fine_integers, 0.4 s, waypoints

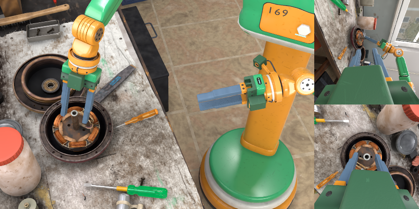R 494 -396 119, 36 -12 -93, 18 -97 19, 45. L 361 -117 167, 52 -83 -19, 24 -7 97, 30. Camera 907 64 856, -55 -31 -77, -45 89 -3
49397,-39564,11947,29176,3131,5249,4493,36099,-11665,16702,16535,6255,2882,3000

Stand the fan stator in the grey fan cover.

46593,-38616,18718,29171,3134,5237,4493,36019,-11622,16740,16535,6257,2887,3000
